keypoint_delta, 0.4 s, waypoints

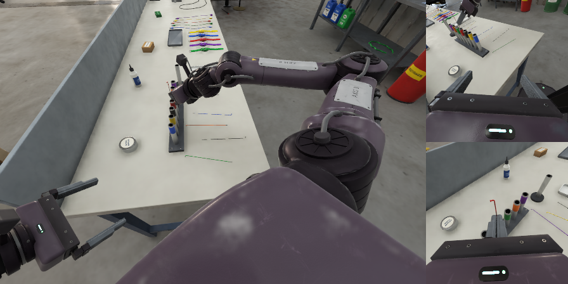R -152 398 518, -66 58 48, 59 0 81, 1. L -246 384 110, 50 56 66, 68 23 -70, 110. Camera 552, 0 80 59, 100 0 0

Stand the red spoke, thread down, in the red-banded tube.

R500508499490499489508499513 L500500500500500500500500500
